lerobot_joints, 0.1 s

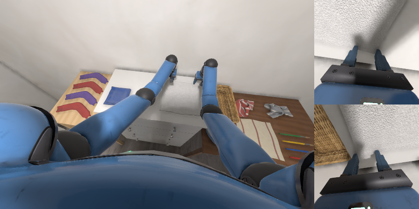R joints 2 45 61 1 -91 -2, 731 -234 410, 24 0 -97, 0 100 0, 50. L joints -19 54 42 -4 -83 19, 732 4 410, 24 0 -97, 0 100 0, 52. Torso joints 711. Base. Head 9 59. Camera 97 10 1058, 50 8 -86, 15 -99 0
{"right_j1.pos": 1.9, "right_j2.pos": 44.5, "right_j3.pos": 60.7, "right_j4.pos": 0.7, "right_j5.pos": -91.2, "right_j6.pos": -1.7, "right_grip.pos": 53, "left_j1.pos": -19.4, "left_j2.pos": 54.2, "left_j3.pos": 42.0, "left_j4.pos": -4.4, "left_j5.pos": -83.2, "left_j6.pos": 19.5, "left_grip.pos": 55, "t1.pos": 710.9, "forward.pos": 0.0, "left.pos": 0.0, "turn_left.pos": 0.0, "pan.pos": 8.5, "tilt.pos": 59.4}

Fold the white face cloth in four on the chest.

{"right_j1.pos": 1.9, "right_j2.pos": 44.4, "right_j3.pos": 60.7, "right_j4.pos": 0.7, "right_j5.pos": -91.1, "right_j6.pos": -1.7, "right_grip.pos": 53, "left_j1.pos": -19.4, "left_j2.pos": 54.3, "left_j3.pos": 41.5, "left_j4.pos": -4.4, "left_j5.pos": -82.9, "left_j6.pos": 19.5, "left_grip.pos": 55, "t1.pos": 710.9, "forward.pos": 0.0, "left.pos": 0.1, "turn_left.pos": 0.0, "pan.pos": 8.5, "tilt.pos": 59.4}
